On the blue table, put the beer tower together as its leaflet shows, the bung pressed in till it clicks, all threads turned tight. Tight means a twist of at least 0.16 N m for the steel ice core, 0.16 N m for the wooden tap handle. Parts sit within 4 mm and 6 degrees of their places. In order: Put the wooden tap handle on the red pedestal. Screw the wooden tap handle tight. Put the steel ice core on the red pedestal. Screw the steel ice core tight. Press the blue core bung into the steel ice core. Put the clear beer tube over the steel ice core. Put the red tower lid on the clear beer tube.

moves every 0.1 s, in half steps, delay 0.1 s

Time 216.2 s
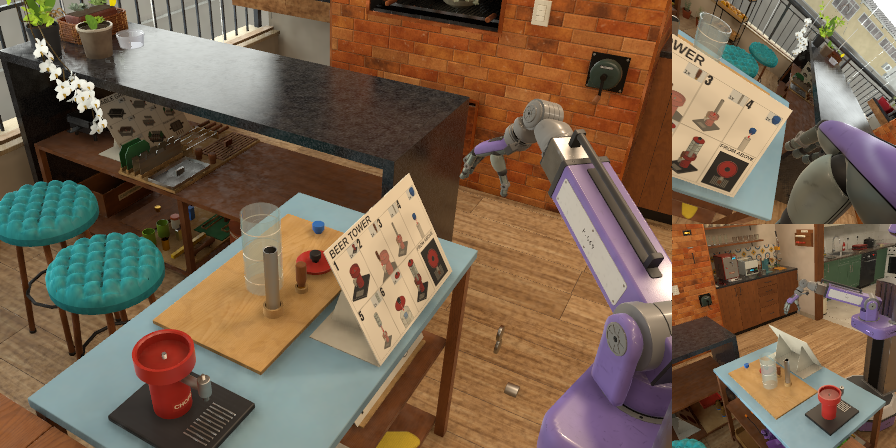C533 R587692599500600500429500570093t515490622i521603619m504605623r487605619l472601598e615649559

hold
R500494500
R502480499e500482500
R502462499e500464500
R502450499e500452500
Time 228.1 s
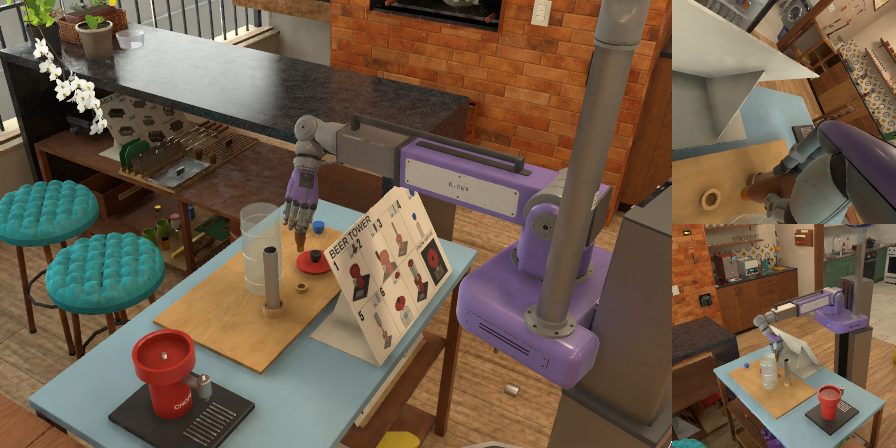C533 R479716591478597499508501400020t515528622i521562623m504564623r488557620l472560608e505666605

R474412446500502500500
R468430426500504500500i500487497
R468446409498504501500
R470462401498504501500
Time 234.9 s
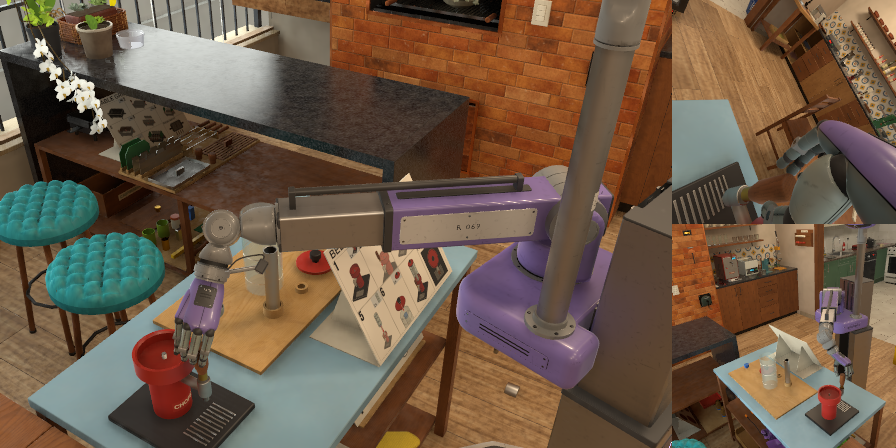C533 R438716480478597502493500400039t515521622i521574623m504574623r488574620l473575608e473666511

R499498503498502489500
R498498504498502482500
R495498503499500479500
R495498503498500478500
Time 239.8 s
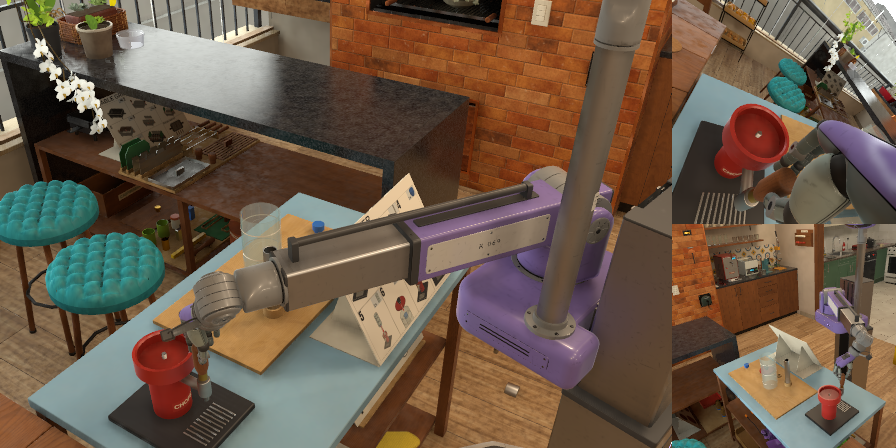C533 R437716480501600500442501581025t516528622i523568624m504569622r488563620l472565608e479665470

R504496500498398504500i499506499m500505500l501506500
R504496502498400504500t500498500i499500499m500501500l501503500
R504496502498400504500i499497500l500503500
R502496503497400502500m500498500l499503500
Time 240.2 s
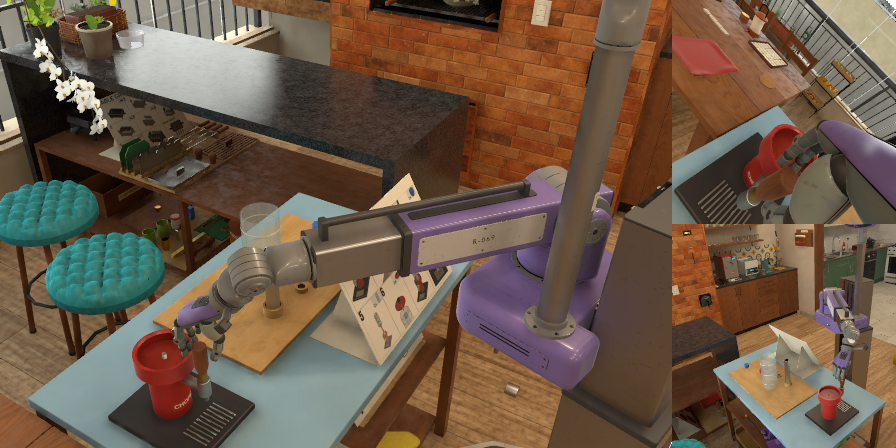C533 R437717479502600500402502520040t515521622i522576623m504576622r488574620l473573608e488665486

R500496504497402502500
R500496504498400504500l500501500
R500496504497400502500
R500494504497400502500
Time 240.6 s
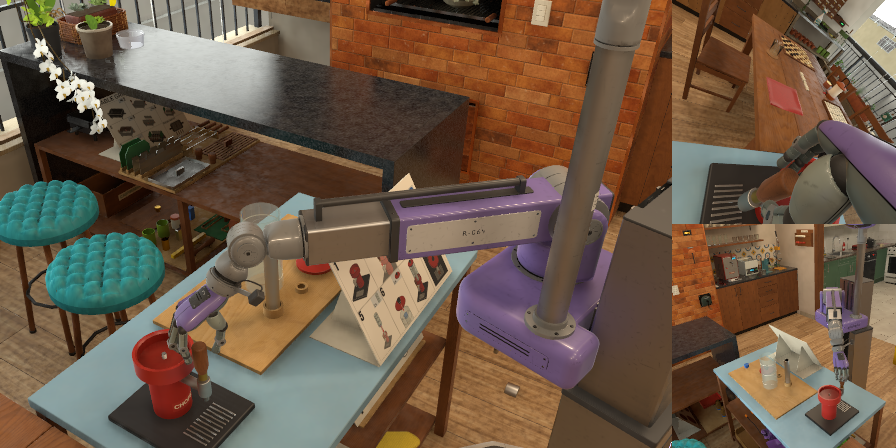C533 R438717480502600501414502449038t515521622i521575623m504574622r488575620l472576607e484666502

R500494504497400502500
R500496504497404502500t500501500r500497500l500498500
R498496504497426502500t500505500i500496500m500496500r500493500l500494500
R498496501497452499500t500508500i500492500m500492500r500490500l500491500
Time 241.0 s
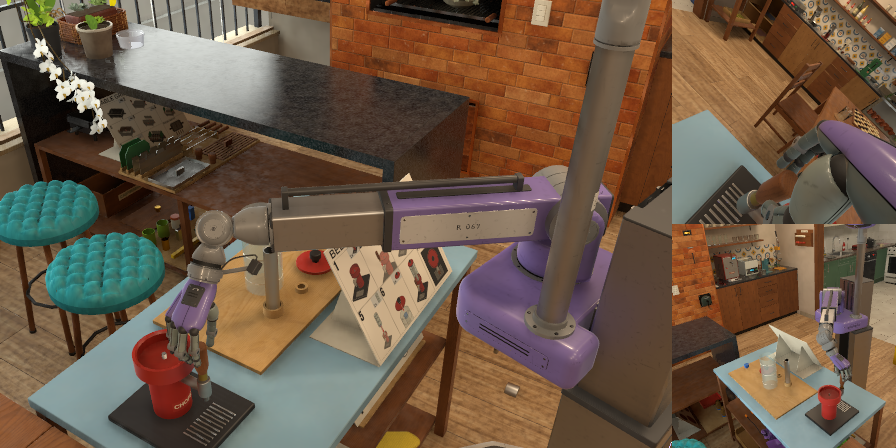C533 R438716480501600501470501404038t515521622i521575623m504574622r488574620l473576607e468666511

Rt500510500i500490500m500490500r500494500
R501498502500504500500t500507500i500492500r500496500
R501498502500534500500t500504499i500500499m500501500
R503498501500560500500t501511496i500498499m500499499
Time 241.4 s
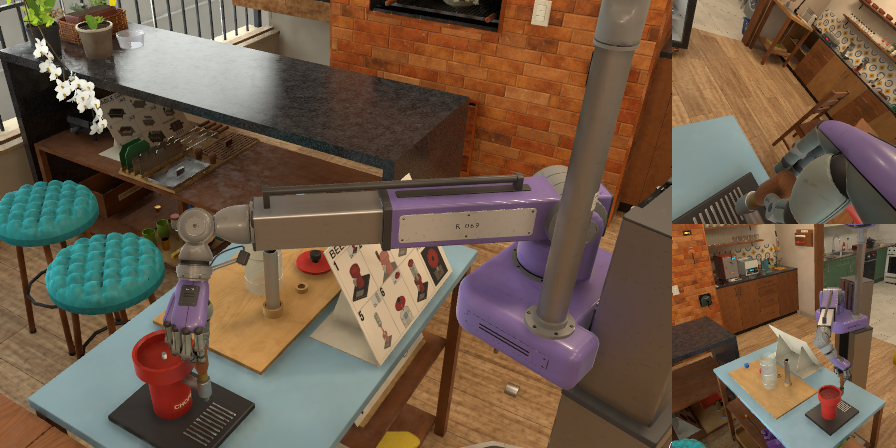C533 R438716480501600500489500401023t515528622i521565623m504566623r488566620l473567608e462666511

R502500499501580502500t502519492i500493497m500496497
R501498497501594502500i500491498m500494498
R501498497501598502500t502518494i499489498m500492498r500499500l500498500
R501498497501598502500m500492498r500498500
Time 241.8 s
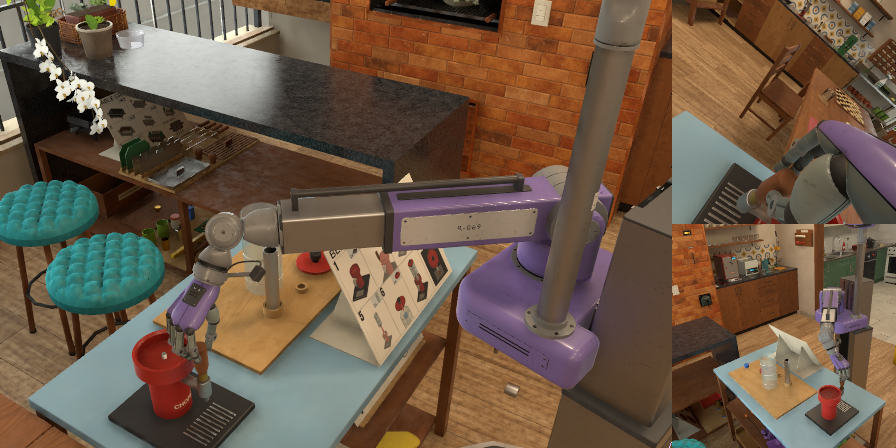C533 R438716480502600500437501422020t515531621i521566622m504568622r488565620l473567608e476666508

R501496497501600502500l500498500
R500498500504600502500t502518493i499489497m501491497
R500498500504598502500l500499500
R500498500503600501500
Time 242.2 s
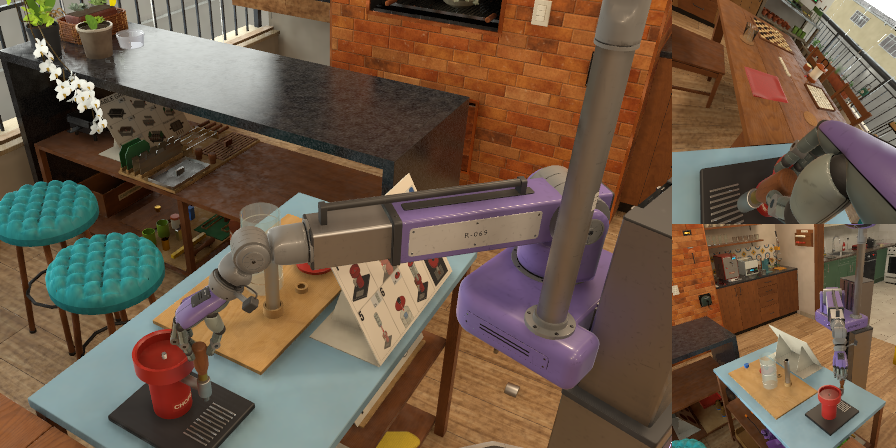C533 R437716480502600499401501485020t515532621i521566623m504567623r488563620l473565608e488665495

R500498500503600501500
R499498503503600501500
R499498503503598501500
R499498503503600498500
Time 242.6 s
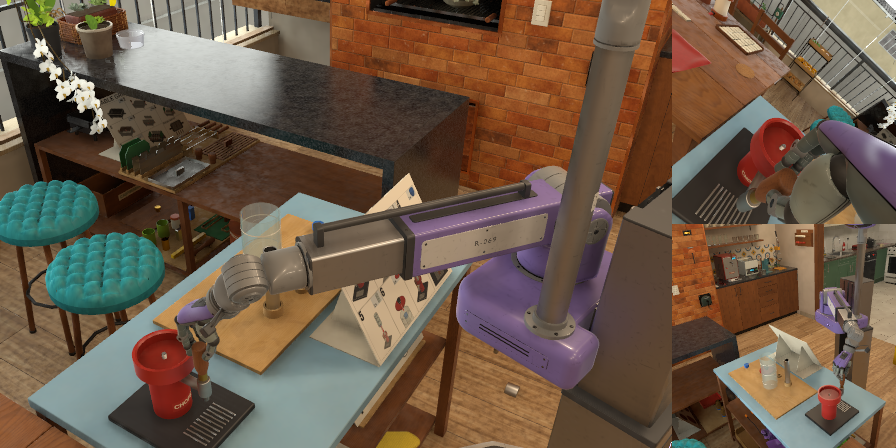C533 R437716480500600499418501557020t516532621i521566623m504567623r488563620l472564607e485665477

R501498502503600498500
R502496503502596499500
R502496503502574499500
R502496503501550497500
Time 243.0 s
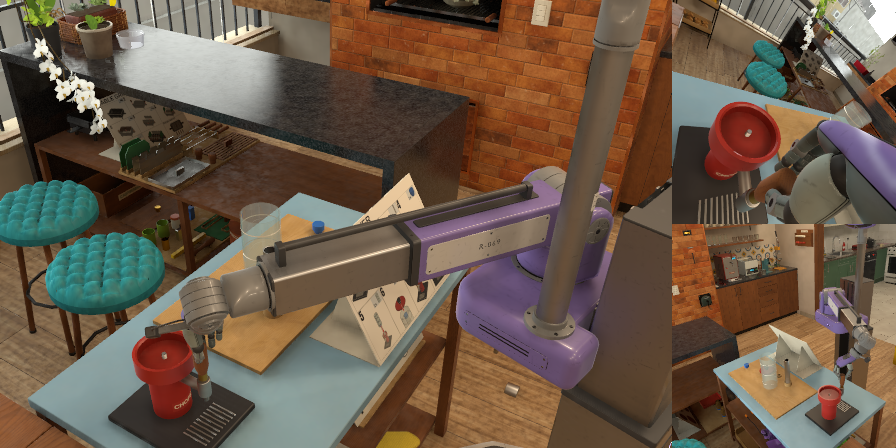C533 R436716480500600499478500598020t517532621i521566623m504567623r488563620l472564607e470665464

R504496502499526498500
hold
hold
R503498501500500500500t499517493
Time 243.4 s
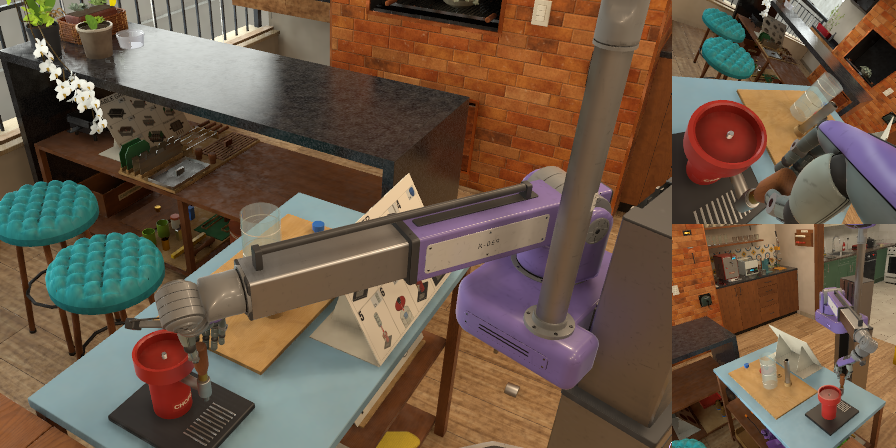C533 R436716480500600499502501600020t517532621i521566623m504567623r488563620l472564607e463665463

hold
hold
hold
R503498501500492500500t499515495i500490498m500493498
R506498501500482500500t499506498i500496499m500497499
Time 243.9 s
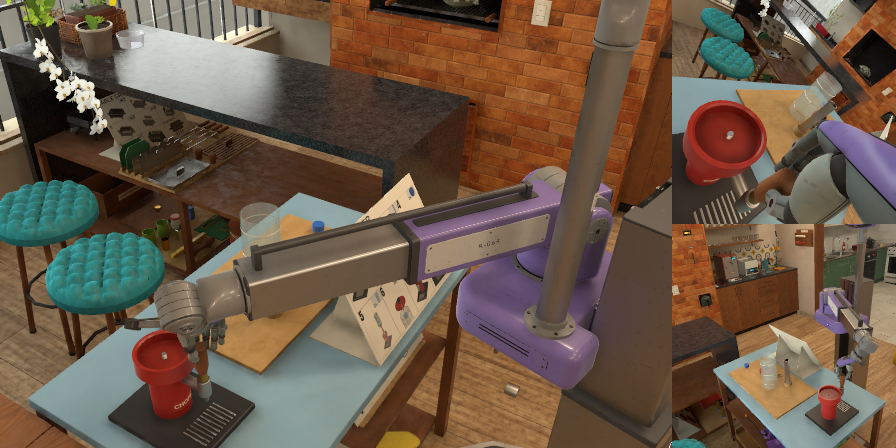C533 R436716480500600500502500600020t517532621i521566622m504567623r488563620l472564607e463666463

R506498501499456498500t500499500i500501500m500501500
R504498500499430498500r500501500l500501500
R504498500498414501500t499499500m500501500r500502500l500502500
R504498500498404501500i500501500m500501500
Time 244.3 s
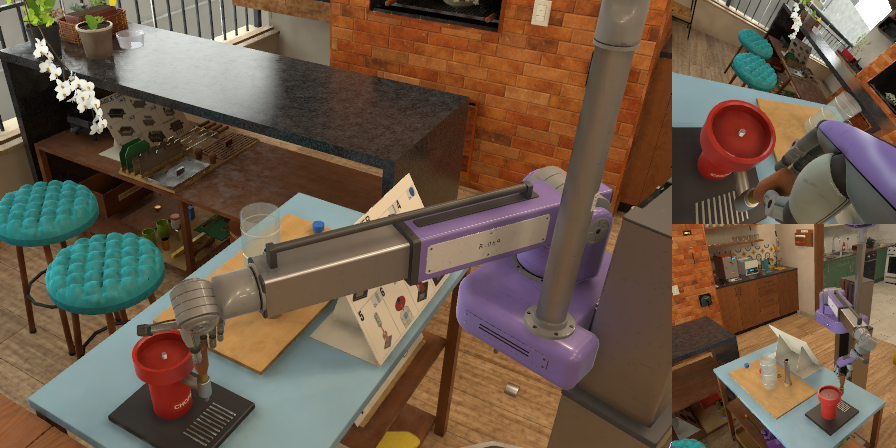C533 R436716480501600500472501596023t518530621i521568623m504568623r488563620l472564607e470665465

R504498500499400503500t499498500i500502500m500503500r500503500l500503500
R504498500498400504500t499492500i500506500m500506500r500507500l500506500
R504498500497398502500t499492500i500507500r500509500l500509500
R504496502498398501500i500505500m500503500r500508500
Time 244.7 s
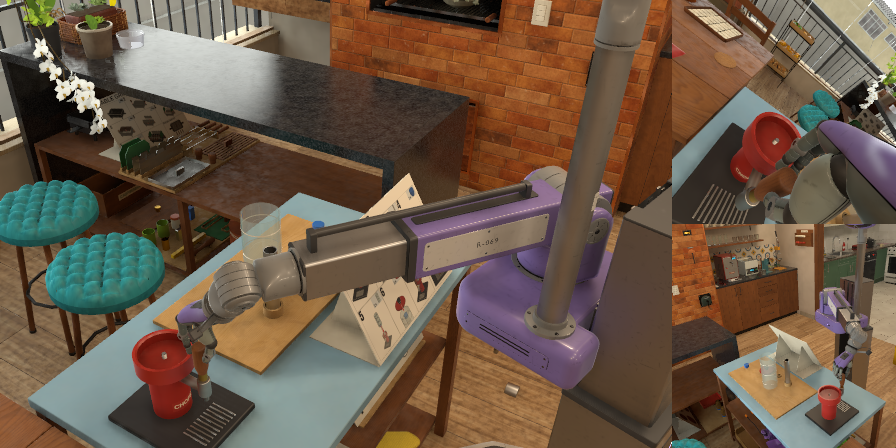C533 R437717479502600500416501555029t517527621i521571623m504571623r488567620l472568608e485666477

R504496502498400504500t499497500i500501500
R502496503498400504500l500502500
R502496503498400504500i500498500
R502494503497400502500i500499500l500501500
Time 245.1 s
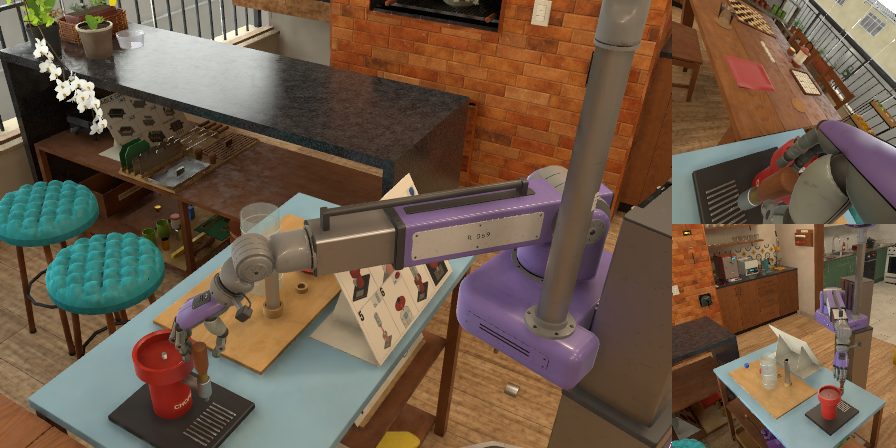C533 R438717480502600501401502483038t515521621i521575623m504574623r488575620l472575608e488666494

R500494504497402502500
R500496504497400502500
R500496504497400502500
R499496503496404500500t500501500i500499500m500498500r500497499l500498500
